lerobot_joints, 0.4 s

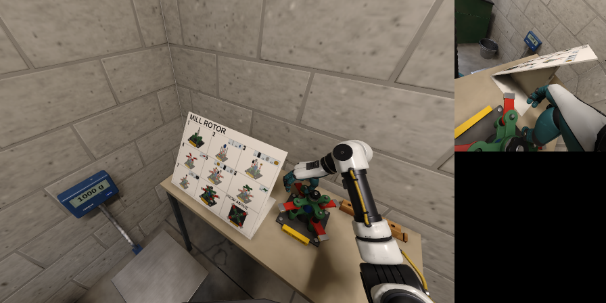R joints 25 31 103 68 -103 -47, 469 -281 164, 0 0 -100, 35 94 0, 47, tips 10 20 124, 23 82 126, 7 81 125, -10 40 66, -21 39 59. Torso joints 434. Base. Camera 77 -6 696, 76 -3 -65, -4 -100 0
{"j1.pos": 25.1, "j2.pos": 31.1, "j3.pos": 102.6, "j4.pos": 67.8, "j5.pos": -103.2, "j6.pos": -47.5, "grip.pos": 49, "thumb_x.pos": 10.0, "thumb_y.pos": 19.9, "thumb_z.pos": 123.8, "index_x.pos": 23.3, "index_y.pos": 81.8, "index_z.pos": 125.7, "middle_x.pos": 6.5, "middle_y.pos": 81.4, "middle_z.pos": 125.2, "ring_x.pos": -9.8, "ring_y.pos": 40.2, "ring_z.pos": 65.8, "little_x.pos": -21.1, "little_y.pos": 39.1, "little_z.pos": 59.2, "t1.pos": 433.7, "forward.pos": 0.0, "left.pos": 0.0, "turn_left.pos": 0.0}

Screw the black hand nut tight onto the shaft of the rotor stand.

{"j1.pos": 27.1, "j2.pos": 31.4, "j3.pos": 98.7, "j4.pos": 67.6, "j5.pos": -103.3, "j6.pos": -49.9, "grip.pos": 64, "thumb_x.pos": 11.7, "thumb_y.pos": 4.3, "thumb_z.pos": 123.7, "index_x.pos": 23.3, "index_y.pos": 81.8, "index_z.pos": 125.7, "middle_x.pos": 6.6, "middle_y.pos": 81.4, "middle_z.pos": 125.1, "ring_x.pos": -10.0, "ring_y.pos": 40.0, "ring_z.pos": 65.5, "little_x.pos": -21.7, "little_y.pos": 39.2, "little_z.pos": 58.8, "t1.pos": 433.7, "forward.pos": -0.1, "left.pos": 0.0, "turn_left.pos": 0.0}
